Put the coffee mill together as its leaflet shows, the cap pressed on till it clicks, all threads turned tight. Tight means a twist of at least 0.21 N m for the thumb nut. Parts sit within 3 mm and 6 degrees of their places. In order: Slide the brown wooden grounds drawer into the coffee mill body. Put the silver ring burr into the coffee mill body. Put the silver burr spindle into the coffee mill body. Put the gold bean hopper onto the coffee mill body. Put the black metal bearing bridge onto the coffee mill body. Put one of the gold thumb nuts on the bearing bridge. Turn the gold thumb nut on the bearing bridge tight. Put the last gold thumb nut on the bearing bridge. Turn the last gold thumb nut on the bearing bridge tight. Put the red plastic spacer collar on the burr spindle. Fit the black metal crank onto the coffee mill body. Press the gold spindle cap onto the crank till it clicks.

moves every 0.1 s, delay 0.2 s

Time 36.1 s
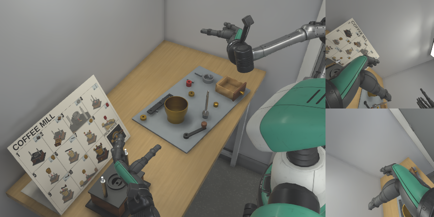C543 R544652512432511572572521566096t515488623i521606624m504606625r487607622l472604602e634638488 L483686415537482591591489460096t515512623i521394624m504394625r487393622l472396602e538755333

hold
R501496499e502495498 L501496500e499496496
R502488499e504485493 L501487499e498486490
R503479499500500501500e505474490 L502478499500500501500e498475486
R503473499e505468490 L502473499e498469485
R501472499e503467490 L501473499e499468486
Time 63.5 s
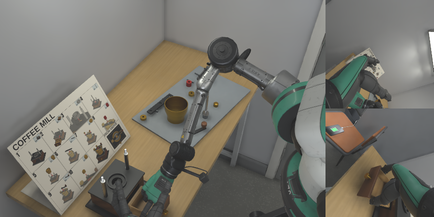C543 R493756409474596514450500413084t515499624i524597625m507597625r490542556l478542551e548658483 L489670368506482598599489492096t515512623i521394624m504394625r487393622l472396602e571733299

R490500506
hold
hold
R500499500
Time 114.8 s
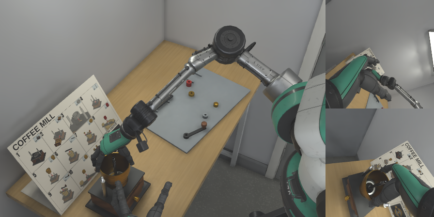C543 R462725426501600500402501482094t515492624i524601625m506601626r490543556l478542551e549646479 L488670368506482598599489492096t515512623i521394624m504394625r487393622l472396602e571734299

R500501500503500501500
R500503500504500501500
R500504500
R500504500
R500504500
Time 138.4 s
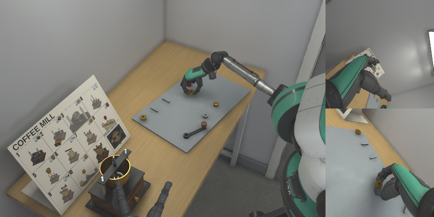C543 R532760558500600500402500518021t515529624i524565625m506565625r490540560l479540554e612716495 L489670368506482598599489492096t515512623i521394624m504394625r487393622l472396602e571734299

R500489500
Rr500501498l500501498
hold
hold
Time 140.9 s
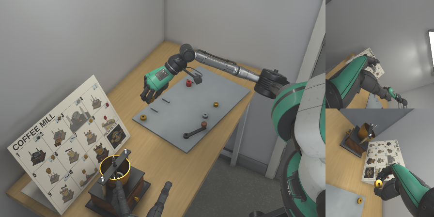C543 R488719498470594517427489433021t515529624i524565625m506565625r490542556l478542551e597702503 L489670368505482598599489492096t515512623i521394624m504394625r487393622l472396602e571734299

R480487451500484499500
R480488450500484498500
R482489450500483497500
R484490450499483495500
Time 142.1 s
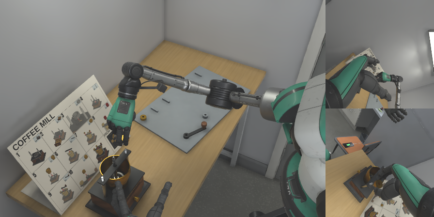C543 R470712441492600500481498402021t515529624i524565625m506565625r490542556l478542551e549698480 L489670368505482598599489492096t515512623i521394624m504394625r487393622l472396602e571734299

R501504500500500500500
hold
hold
hold
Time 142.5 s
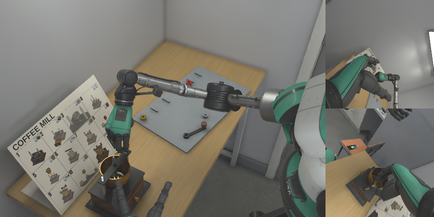C543 R470717440496600500484499401021t515529624i524565625m506565625r490542556l478542551e548698478 L489670368506482598599489492096t515512623i521394624m504394625r487393622l472396602e571734299

R500501501
R500504501501500499500
R500505500
R500503499
R500502500m499493497r500501500
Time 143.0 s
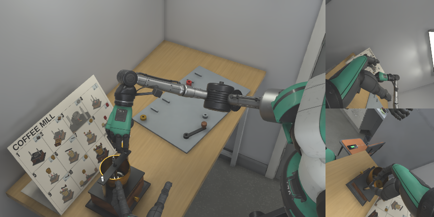C543 R470717440496600500484500401021t515529624i524565625m506565625r490542556l478542551e548698478 L489670368506482598599489492096t515512623i521394624m504394625r487393622l472396602e571734299

R500502500
R500502500
R501502500
R501503500
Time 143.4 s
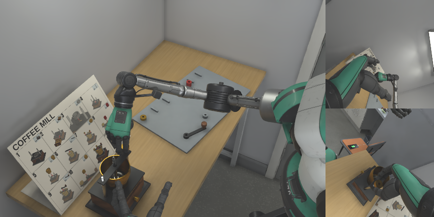C543 R469719440497600501484500401021t515529624i524565625m506565625r490543556l478542551e548699478 L489670368506482598599489492096t515512623i521394624m504394625r487393622l472396602e571734299

R500504500
R500505500
R500505500
R501503500
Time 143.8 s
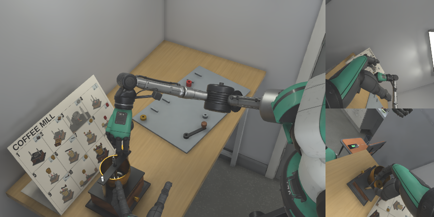C543 R469720440497600501484500401021t515529624i524565625m505565625r490543556l478542551e548699478 L489670368506482598599489492096t515512623i521394624m504394625r487393622l472396602e571734299

hold
hold
hold
R500501500500508500500t501514496i499493498m501493497
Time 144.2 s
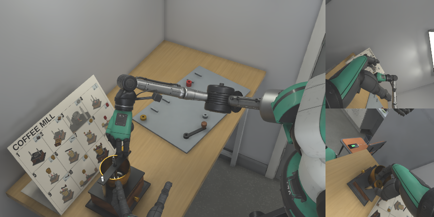C543 R469722440497600501484500401021t515529624i524565625m505565624r490543556l478542551e549700478 L489670368506482598599489492096t515512623i521394624m504394625r487393622l472396602e571734299

R500501500499517500500t501515496m501492497
R500501501499531500500
R500501501499543500500
R500501501499549500500
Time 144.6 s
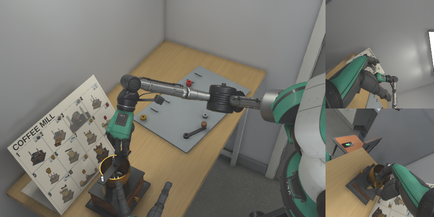C543 R469722440497600500468499405021t514529624i524564625m507565624r490543556l478542551e551701479 L489670368506482598599489492096t515512623i521394624m504394625r487393622l472396602e571734299

R500501501498550501500
R500501501498550501500
R500501501499550500500t502513497
R500501501499550500500
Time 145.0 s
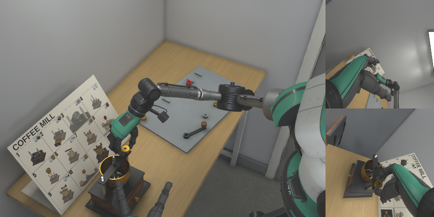C543 R470722440497600500415498447020t514529624i524565625m507565624r490543556l478542551e560706486 L489670368506482598599489492096t515512623i521394624m504394625r487393622l472396602e571734299

R499501500499550500500m499493498
R499502501499550500500t502512497i499494499
R500502501499550500500m499494498
R500502501499550500500t502512497i499495499m500495498
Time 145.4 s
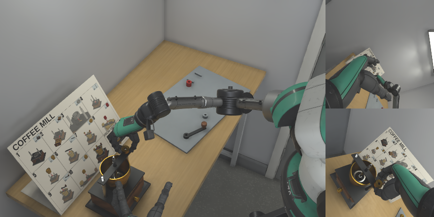C543 R470722440497600500401497516021t515529624i524564625m506564625r490543556l478542551e559708484 L489670368506482598599489492096t515512623i521394624m504394625r487393622l472396602e571734299

R499501500500547499500t501508498i499496499m500497499
R499500500500532497500t500503500i500499500m500499500
R498499499500511496500t500499500i500501500m500501500e489492491
R499499500501481497500i500502500m500501500
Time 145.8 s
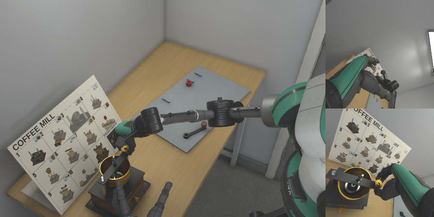C543 R470722440497600500433498574021t515528624i524564625m506564624r490543556l478542551e550710471 L489670368506482598599489492096t515512623i521394624m504394625r487393622l472396602e571734299

R499499500500458499500t501499500i500502500m500502500
R500499501500446500500t501499500i500503500m500502500
R501498501500444500500t500498500m500502500
R501498500499444501500
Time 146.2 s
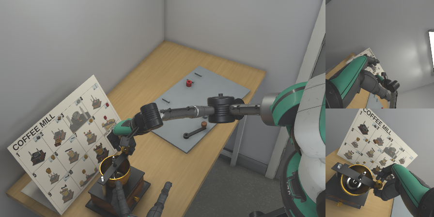C543 R469722439501600500412501548026t515526625i524566625m506566625r490543556l478542551e551709474 L489670368506482598599489492096t515512623i521394624m504394625r487393622l472396602e571734299

R500499500498443501500i500501500
R500499500498443501500m500501500r500498503l501498502
R500498500499444501500m500502500r500497504l500499503
R499498500499444501500i499501500r500499505l501498506
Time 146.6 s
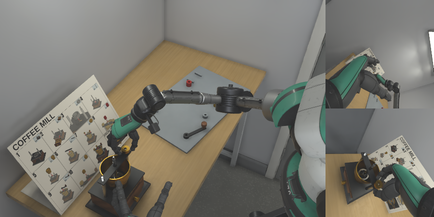C543 R469722440501600501405501470029t515524625i524568625m506567625r490543556l478542551e559707484 L489670368506482598599489492096t515512623i521394624m504394625r487393622l472396602e571734299

R499499500499444500500r500499503
R500499499498444500500r500500502l500499502
R500499499499444500500t500504500i500498500m500498501r500499505l500500503
R500500499499444500500t500505500i500496500m500496501l500500503
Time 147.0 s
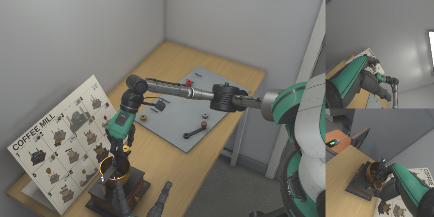C543 R469722440501600501455501411030t515524625i523569625m506569625r490541561l479539557e554703482 L489670368505482598599489492096t515512623i521394624m504394625r487393622l472396602e571734299

R500499499499447500500i500496500m500496500
R501499499500465500500t500505499i500498500m500498499
R501499499501488501500t501511497i500497499m500497498r500501498l501500498
R500500500501519500500t500514496i500496499m500496498r500500497
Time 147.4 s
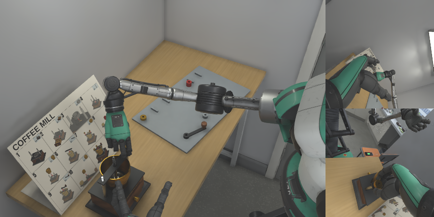C543 R469721440501600499529499404024t516527625i523566625m506566625r490540566l478539560e539692468 L489670368505482598599489492096t515512623i521394624m504394625r487393622l472396602e571734299

R500500500501543500500l501500497
R500499500501554500500t501514496i499495499m500496499r500500497l501500497
R501498500500556500500r500500497e538525537
R500499499500556500500t503512497r500500497l500500498
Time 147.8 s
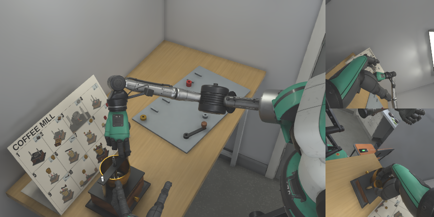C543 R469722440501600501496501400021t514529624i524565625m506564624r490540563l479539557e542695472 L489670368506482598599489492096t515512623i521394624m504394625r487393622l472396602e571734299

R500499499500556501500r500500497l500500498
R500499499500556501500t502511498l500500498
R500499499500556500500t502510498i499497499m500498499r500501497l500501498
R499499499500556500500t502508498l500501498
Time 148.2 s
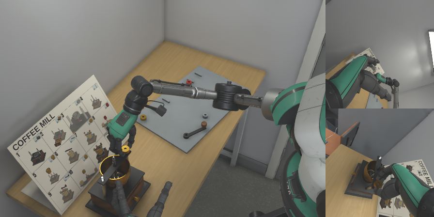C543 R469722440501600501425501433021t515529624i524565625m506564624r490540560l479539554e556703484 L489670368506482598599489492096t515512623i521394624m504394625r487393622l472396602e571734299

R499499499500556500500t503507498i500498499m500499500
R499499499501556500500t503506499i500499500r500502500l500501500
R499499499501556500500
R499500500501557499500i499498500
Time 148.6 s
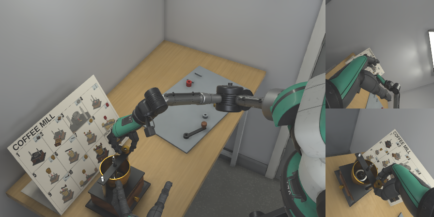C543 R469722440500600499400500507022t515528624i524565625m506565625r490541557l479540552e559706485 L489670368506482598599489492096t515512623i521394624m504394625r487393622l472396602e571734299

R500500500501553499500t502505499i500499500
R500500500502535499500t500502500m500499500r500499500
R500500500502516499500t500499500i500501500m500501500
Rt500499500i500502500m500501500
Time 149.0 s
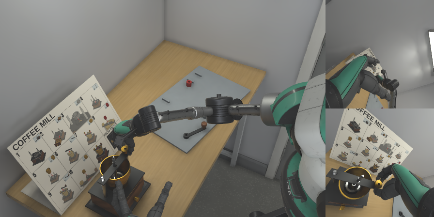C543 R469721439499600499432500573022t515528625i524565625m506565625r490542558l478541552e549708472 L489670368506482598599489492096t515512623i521394624m504394625r487393622l472396602e571734299

Rt500498500i500503500m500502500
Rt500498500i500503500m500503500
Rt500497500
Rr500500501l500499501
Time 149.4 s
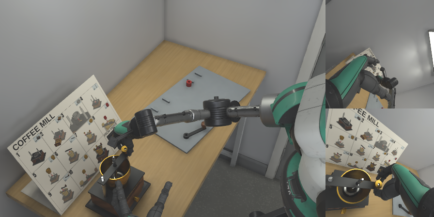C543 R469721440500600500437500578026t515526625i524567625m506567625r490541558l478541552e547707469 L489670368506482598599489492096t515512623i521394624m504394625r487393622l472396602e571734299

R500500500500497500500m500501500r500500502
R500499500500478500500t500500499i500501500r500499506l501498503
R500499501499457500500l501498503
R501499501499446500500r500499504l501499505e527497538
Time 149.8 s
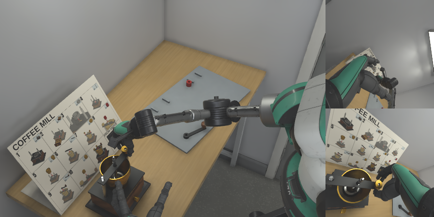C543 R469722439500600500434500575031t515523625i524569625m506569625r491541559l478540553e547707469 L489670368506482598599489492096t515512623i521394624m504394625r487393622l472396602e571734299

R501499501499444500500l500501503
R500499500499444501500r500500502l500500503
R500499500499444501500
R500499500499444501500l500500501
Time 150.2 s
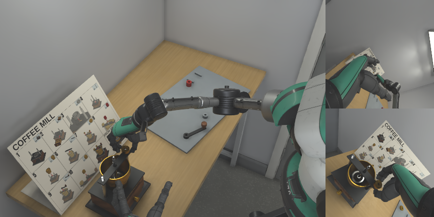C543 R469721440501600501400501509031t515524624i524570625m506569625r491540564l479539558e556706482 L489670368506482598599489492096t515512623i521394624m504394625r487393622l472396602e571734299

R500499501499444500500
R500499501498444500500
R499499500498444500500
R499500499498444501500
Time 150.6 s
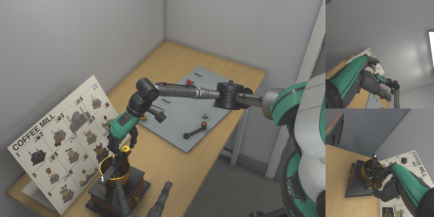C543 R469722440501600502418502443031t515524624i524570625m506569625r491540566l479539559e558704486 L489670368506482598599489492096t515512623i521394624m504394625r487393622l472396602e571734299

R500500498499444501500t500502500i500497500m500497500
R501500499500444500500t500504500i500495500m500495500
R501499499500447500500
R501499499500465500500t500504500
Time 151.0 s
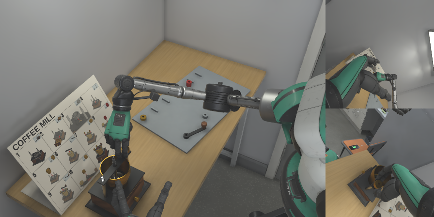C543 R469722440500600500484500401030t515524624i524569625m506569625r491540566l479539559e547698477 L489670368505482598599489492096t515512623i521394624m504394625r487393622l472396602e571734299

R500499499500489500500t501504499i500498499m500499499
R500500501501519500500t501512497i499495498m500496498r499500498l500500498
R500500501501542500500t501518495i499492498m500493497r500500497l501500497
R501499501501554500500t501518495i499492498
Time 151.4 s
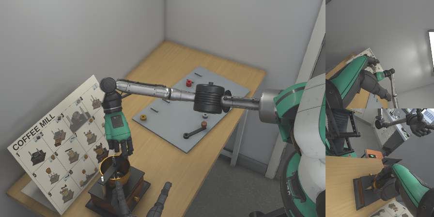C543 R469721439500600500530499405023t516526624i524564625m506564625r491540566l479539559e538689466 L488670368506482598599489492096t515512623i521394624m504394625r487393622l472396602e571734299

R500499501500556500500t502517495m500493498r500500497l501501497e538523537
R500499500500556500500i498491498r500500497
R500499500500556500500t503514496i498492498l500500498
R500499500500556501500t503512497i499493498m500494498r500500497l500500498
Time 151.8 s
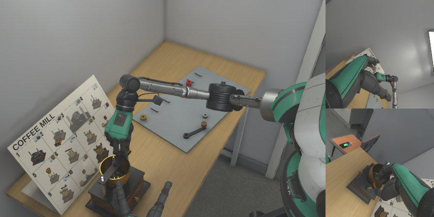C543 R469722440501600501457501410020t514529624i524564625m506563624r490540562l479540556e550700480 L489670368506482598599489492096t515512623i521394624m504394625r487393622l472396602e571734299

R500499500500556501500t503510498i499495499m500496499l500500498
R501499499500556500500t502508498i499496499m500497499r500501497l500501498
R500499499500556500500t502506499i499497499m500498499l500501498
R500500499500556500500t502504499r499501499
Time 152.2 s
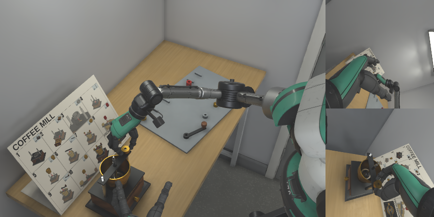C543 R469722440500600500405500468021t515528624i524564625m506563625r491540559l479540553e560703488 L489670368506482598599489492096t515512623i521394624m504394625r487393622l472396602e571734299

R500500499500556499500t502503499i500498499m500499499r499502500l500501500
R500500499501556499500m500499500r499501501l500500502
R500499499501553499500r500500501l500500501
R500499499501535499500t501502500i499500500m500499500r500499500
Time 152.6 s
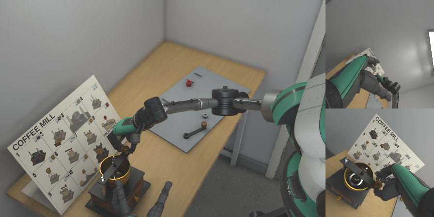C543 R469722440500600499411500545022t515527624i524564625m506563624r490542557l478541552e554706481 L489670368506482598599489492096t515512623i521394624m504394625r487393622l472396602e571734299

R500500499501512499500t500500501i500501500m500500499l500500499
R501500500501482499500t500499500i500502500m500501499
R501500500500458499500t500499500i500502500m500502500r500500499
R501500501500446499500t500498499i500503500m500502500e526496537
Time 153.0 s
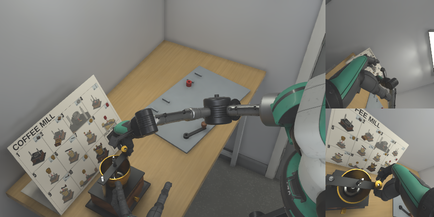C543 R469721439499600500434500575024t515525625i524564625m506565625r490541558l478541552e547706470 L488670368506482598599489492096t515512623i521394624m504394625r487393622l472396602e571734299

R501499500500444500500t500497500i500503500m500502500
R500499500499444500500t500498500
R500499500499444500500t501500500i500502500m500502500r500499503l500500502
R500500501499444500500t500501500r500499506l501498505
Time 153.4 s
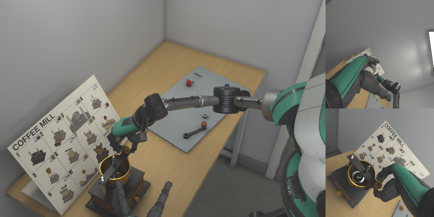C543 R469722439501600501400501510029t515523624i524568625m506567625r490541557l478541552e556705483 L489670368506482598599489492096t515512623i521394624m504394625r487393622l472396602e571734299

R500500501499444500500
R500499501498444500500m500501500l500500503
R500499500498443500500r500500502l500500502
R499499500498443500500r500500502
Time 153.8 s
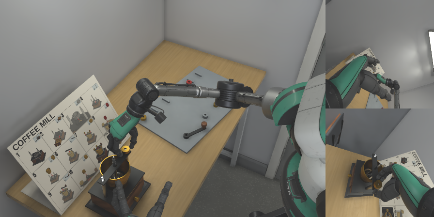C543 R469722440501600502424502435031t515524624i524569625m506569625r490540563l479539557e559703487 L489670368506482598599489492096t515512623i521394624m504394625r487393622l472396602e571734299

R500499499499444500500r500500502l501499502
R500500498499444500500r500500502
R501500498499447500500t500503500i500499500m500498500
R501499499500465500500t500505500i500496500m500496500
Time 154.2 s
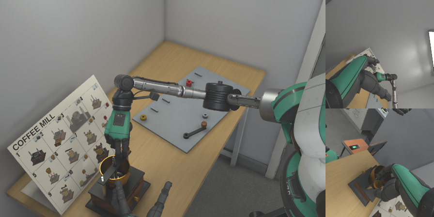C543 R469722440500600500494500400031t515524624i524569625m506569625r490540565l479539559e547698477 L489670368505482598599489492096t515512623i521394624m504394625r487393622l472396602e571734299

R501499500501485500500
Rt500499500i500496501m500497501
Rt500504499i500501500m499500500
Rt501512497i499498499m500497499r500501498l500501498
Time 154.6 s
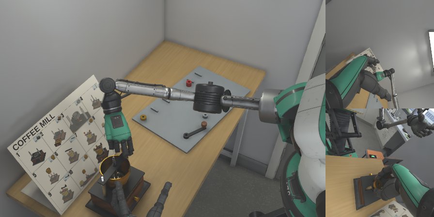C543 R469722440500600500536500407025t515526625i524566625m506566625r490540566l479539559e537689466 L488670368506482598599489492096t515512623i521394624m504394625r487393622l472396602e571734299

Rt502518496i499494498m500493498r500500497l501500497
R500499499500504500500t502520494i499492498m500492497l501500497
R500499499500522500500t502520494i499492498r500500497l501500498
R500499500500543500500t501517495i499494498r500500497l500500498
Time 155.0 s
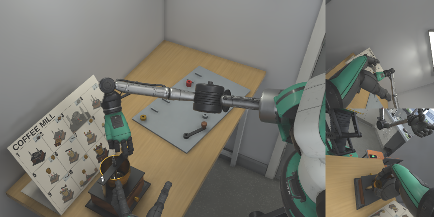C543 R469722440501600500535500406021t515529624i523565625m506564625r490540564l479539557e537688465 L488670368506482598599489492096t515512623i521394624m504394625r487393622l472396602e571734299

R500499500500554500500t501515496i499495499m500495498l500500498e537529541
R500499500500556500500t501513497i499496499m500496499r500500497l500500498
R500499500500556500500t501512497m500496499l500501498
R500499500500556501500t501510498i499496499m500497499r500501497l500501498
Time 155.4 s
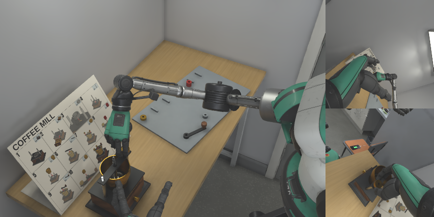C543 R469722440501600501476501403021t515529624i524565625m506564625r490540561l479539555e547697477 L489670368506482598599489492096t515512623i521394624m504394625r487393622l472396602e571734299

R500499499500556501500t500508498i500498499m500497499l500501498
R500499499500556500500t500507498m500498499
R499499499499556500500t500506498r500502499l500501499
R499499499500556500500t501506499i500499500r499502500l500501500
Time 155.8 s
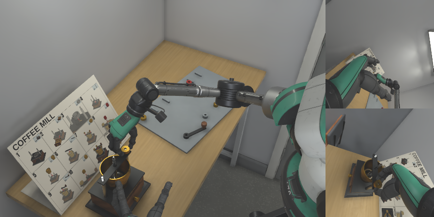C543 R469722440500600501413501450022t515528624i524565625m507564625r490541558l479541552e559702487 L489670368506482598599489492096t515512623i521394624m504394625r487393622l472396602e571734299

R500499499500556500500t502509498i499498500
R500500499501556499500t503512497i499497500m499496499
R499500500501556499500r500501499
R499500499501553499500t502509498m500497499
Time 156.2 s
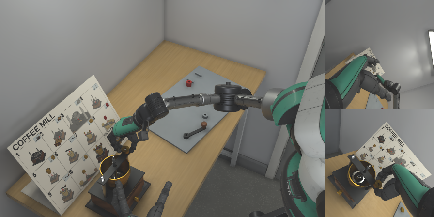C543 R469722440500600499404500527022t514528624i524565625m507564625r490542557l478542552e557704484 L489670368506482598599489492096t515512623i521394624m504394625r487393622l472396602e571734299

R500500499501535499500t501503500i500499500m501500500r500500499
R500499499501512499500t500499500i500501500m501501500r500499501
R500500500501482499500i500502500m500502500
R500500501500458499500t501498500i500503500m500502500e520496531
